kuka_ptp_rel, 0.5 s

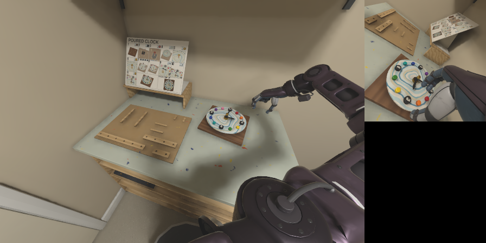R joints 76 108 -74 71 126 -72 -59, 287 -602 187, 3 2 -100, 95 30 4, 45, tips 13 10 105, 20 68 105, 5 69 105, -8 34 55, -18 33 50. Torso joints 607. Base. Head -34 44. Camera 118 -50 533, 60 -40 -69, -56 -83 0

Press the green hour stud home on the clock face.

END
